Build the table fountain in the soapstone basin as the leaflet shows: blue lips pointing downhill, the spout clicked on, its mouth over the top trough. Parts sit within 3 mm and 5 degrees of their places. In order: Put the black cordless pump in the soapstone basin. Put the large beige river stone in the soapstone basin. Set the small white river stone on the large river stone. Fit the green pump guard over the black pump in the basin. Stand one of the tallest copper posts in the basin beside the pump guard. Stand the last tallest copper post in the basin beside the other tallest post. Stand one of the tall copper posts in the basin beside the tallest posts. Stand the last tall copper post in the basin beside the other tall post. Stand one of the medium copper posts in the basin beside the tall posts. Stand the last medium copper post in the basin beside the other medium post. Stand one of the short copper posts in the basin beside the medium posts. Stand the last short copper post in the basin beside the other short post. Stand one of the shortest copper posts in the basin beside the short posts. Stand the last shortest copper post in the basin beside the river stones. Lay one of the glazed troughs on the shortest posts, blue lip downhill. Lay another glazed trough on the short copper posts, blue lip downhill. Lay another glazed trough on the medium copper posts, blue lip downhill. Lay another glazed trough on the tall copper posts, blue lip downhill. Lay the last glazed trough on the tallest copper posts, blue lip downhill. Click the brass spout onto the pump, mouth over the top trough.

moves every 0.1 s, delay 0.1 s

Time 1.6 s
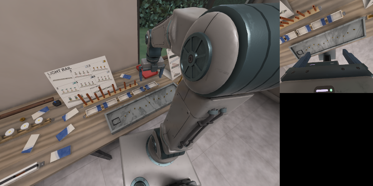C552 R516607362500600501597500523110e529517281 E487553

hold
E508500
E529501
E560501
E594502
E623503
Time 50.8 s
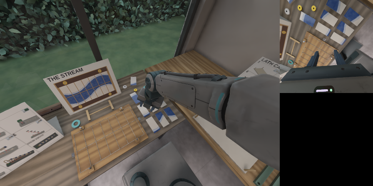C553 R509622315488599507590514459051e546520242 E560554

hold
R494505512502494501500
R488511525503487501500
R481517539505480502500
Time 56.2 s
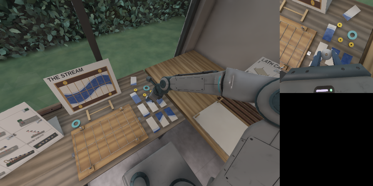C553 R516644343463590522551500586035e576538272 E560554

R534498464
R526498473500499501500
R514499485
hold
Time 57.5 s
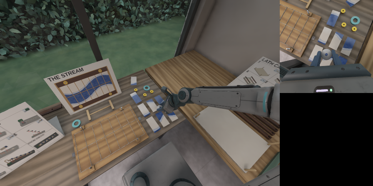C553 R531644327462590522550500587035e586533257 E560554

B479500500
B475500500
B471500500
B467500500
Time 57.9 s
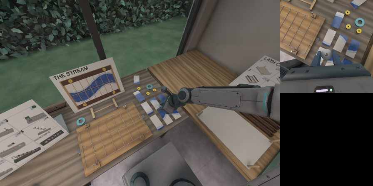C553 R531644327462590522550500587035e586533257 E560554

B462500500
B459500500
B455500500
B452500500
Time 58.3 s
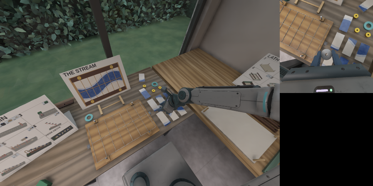C553 R532643327462590522550500587035e586533257 E560554

B448500500
B445500500
B442500500
B440500500
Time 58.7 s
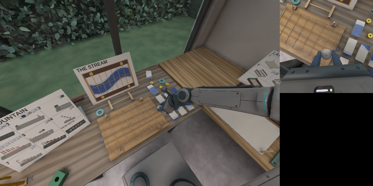C553 R531644327462590522550500587035e584533255 E560554

B437500500
B434500500
B432500500
B430500500
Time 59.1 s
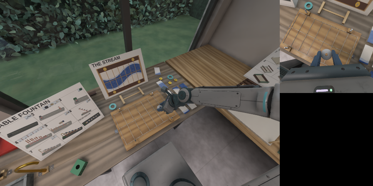C553 R531643327462590522550500587035e583533255 E560554

B428500500
B426500500
B425500500
B424500500
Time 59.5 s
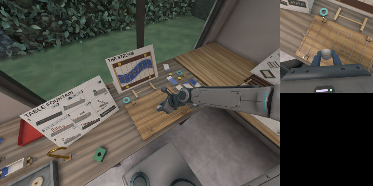C553 R531643327462590522550500587035e586533257 E560554

B423500500
B422500500
B422500500
B422500500
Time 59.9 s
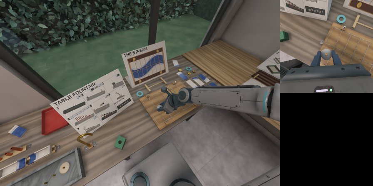C553 R532643327462590522550500587035e583533255 E560554

B422500500
B422500500
B422500500
B423500500
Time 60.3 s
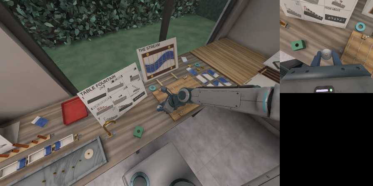C553 R532643327462590522550500587035e586533257 E560554

B424500500
B425500500
B427500499
B428500499
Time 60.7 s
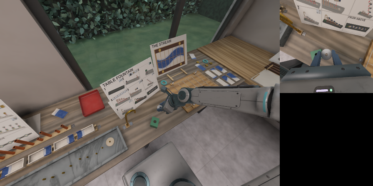C553 R531643327462590522550500587035e586533257 E560554

B430500500
B432500500
B435500500
R501500500 B438500500
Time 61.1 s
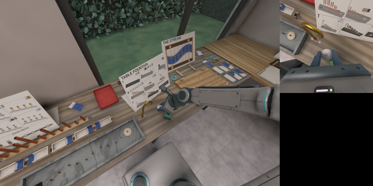C553 R532643327462590522550500587035e587533257 E560554

B440500500
B443500500
B446500500
B449500500
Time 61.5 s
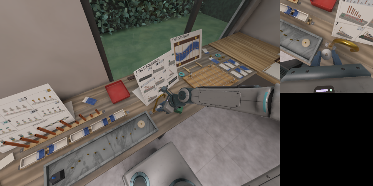C553 R532643327462590522550500587035e587533257 E560554

B453500500
B456500500
B460500500
B464500500
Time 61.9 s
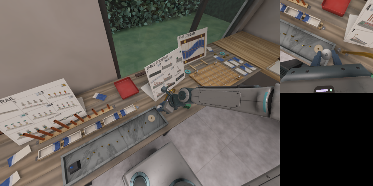C553 R532643327462590522550500587035e587533257 E560554

B468500500
B472500500
B476500500
B480500500
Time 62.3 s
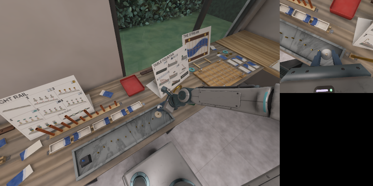C553 R532643327462590522550500587035e587533257 E560554

B484500500
B488500500
B493500500
hold
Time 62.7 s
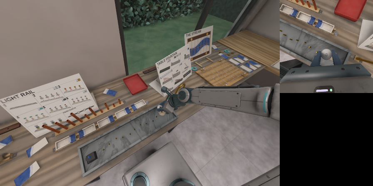C553 R532643327462590522550500587035e587533257 E560554

hold
hold
hold
R510507505
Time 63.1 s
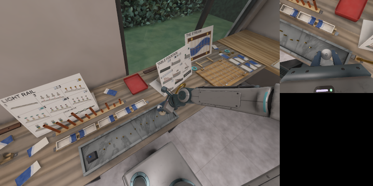C553 R532644327462590522550500587035e586533257 E560554

R519517510
R521530511
R516537509
R509534505
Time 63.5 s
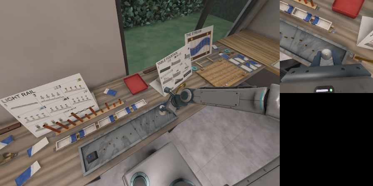C553 R537650330462590521550500587035e591538261 E560554

R504525501
R500512499
hold
R500500500
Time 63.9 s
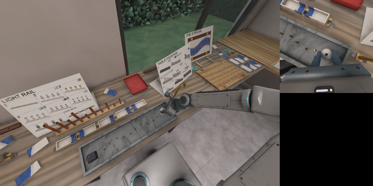C553 R540661332462590522550500587035e593544268 E560554

hold
R500501500
R501505500499500498500
R502509501499500497500
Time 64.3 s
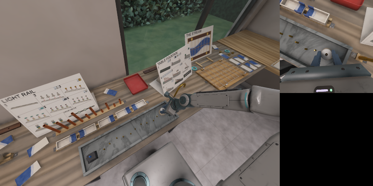C553 R540662332463590521550500587035e592544269 E560554

R501511501499500498500
R501511500
R500510499
R500509500
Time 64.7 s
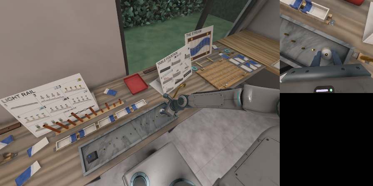C553 R540666332464591521550500587035e591545272 E560554

R500506500
hold
hold
R501501499499500500513
R501499499
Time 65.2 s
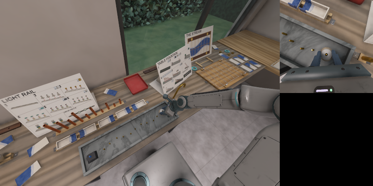C553 R540667332464591521550499587035e591546273 E560554

R501489500
R501478501
R504471502500500499500
R509470504500499498503
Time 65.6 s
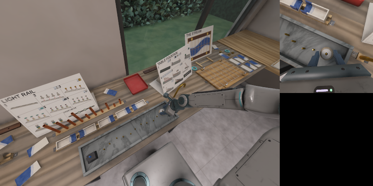C553 R541663332464591521550500587048e591544270 E560554

R519472509499498497500
R528475512498498496504
R538480516497498495500
R544486519497497493505
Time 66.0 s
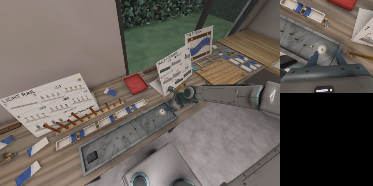C553 R548651335468593519548499588055e592539263 E560554

R551492522497496492500
R554496523496496492504
R557499524496496491500
R558500524496496491505
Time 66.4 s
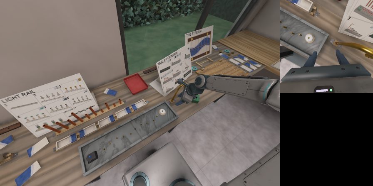C553 R568647344477596513543499590064e595543265 E560554

R558500524496496491500
R558501524496496491504
R555506524496495491500
R552512522496496491503
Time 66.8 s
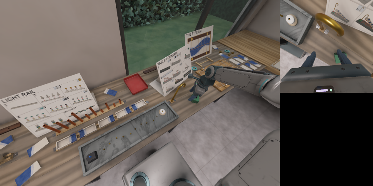C553 R593646355489599506538499593073e599551272 E560554

R544521519497497492500
R533529514498497494500
R519529508
R507524504500499498500
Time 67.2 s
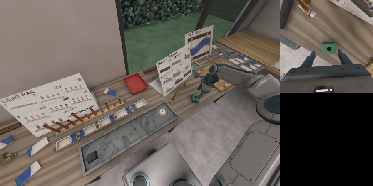C553 R611654363499600500533500594076e602564281 E560554

R501513501500500499500
R500505500
hold
hold
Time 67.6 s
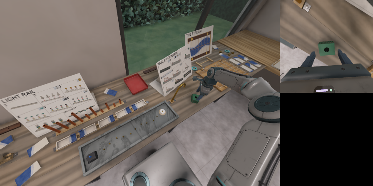C553 R613661364500600500532500595076e603568284 E560554

hold
hold
R499500500
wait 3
R500511500
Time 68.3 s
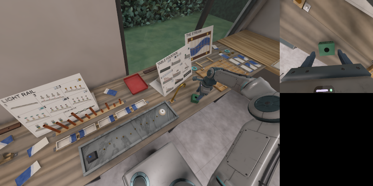C553 R613661364500600500532500595076e603568284 E560554

R500523501
R500527501
R500522501
R500513500
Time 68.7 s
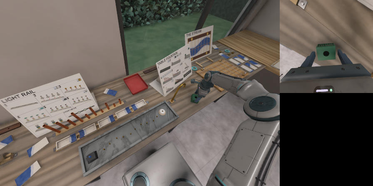C553 R613669364500600500533500595076e603572286 E560554

R501505500500500499478
hold
hold
hold
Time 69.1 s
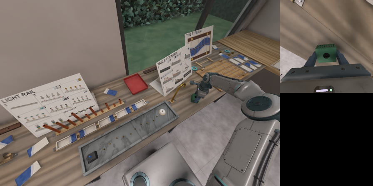C553 R613672364501600500532500595062e604574287 E560554

R500497499
R499488499
R499477499
R497470499500501500500
R494467497500502501500
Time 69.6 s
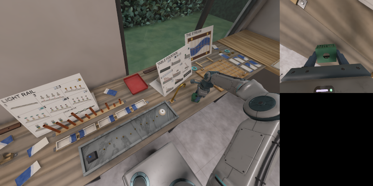C553 R613665364501600500533500595062e602569285 E560554

R489466494500502501500
R484466491500503500500
R477467487500504500500
R470470483500505500500
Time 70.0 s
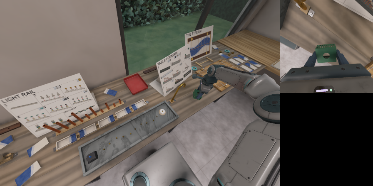C553 R608651361500600500536499593062e599558279 E560554

R463475479500507500500
R456481475499508500500
R451487472499509500500
R447492470500509501500e478473482
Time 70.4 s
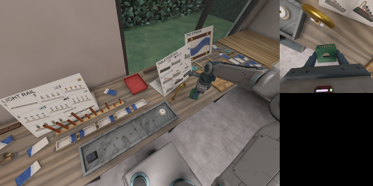C553 R594643353501600500544499590062e592547274 E560554

R446495470500510501500
R447498469500510500500
R448505471500509500500
R453513474499508501500
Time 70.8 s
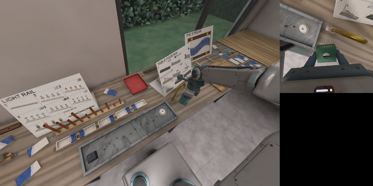C553 R569641338501600501558499582062e578534265 E560554

R468523482499506501500
R483527490
R493519496500501500500
hold
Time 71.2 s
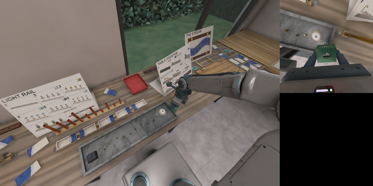C553 R557649332500600500564500577062e575534267 E560554

R500500499
hold
B499500500
B494500500
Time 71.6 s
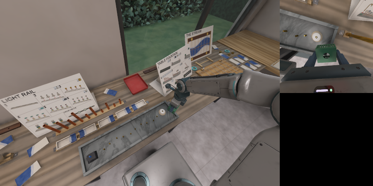C553 R557651331500600500564500577062e575535268 E560554

B484500500
B471500500
B460500500
B450500501
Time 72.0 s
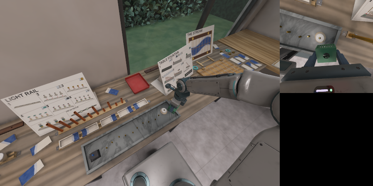C553 R557651331500600500564500577062e573535267 E560554

B443500501
B437500500
B433500500
B432500500
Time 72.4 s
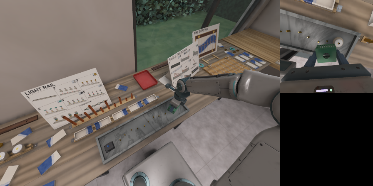C553 R557651331500600500564500577062e575535268 E560554

B433500500
B436500500
B441500500
B449500500
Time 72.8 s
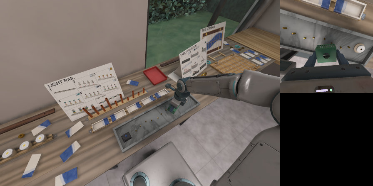C553 R557651331500600500564500577062e575535268 E560554

B459500500
B469500500
B481500500
hold
